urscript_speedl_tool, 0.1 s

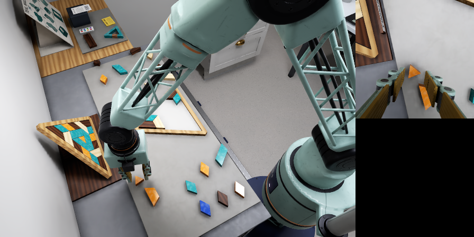R -160 849 352, 1 100 1, 99 -1 14, 49. Base. Camera 926, -1 81 58, 100 1 0

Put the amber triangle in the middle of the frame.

speedl(in_tool([0.000, 0.000, 0.000, 0.00, 0.00, 0.00]), a=5)
rq_move(183)
set_base([0.000, 0.000, 0.00])
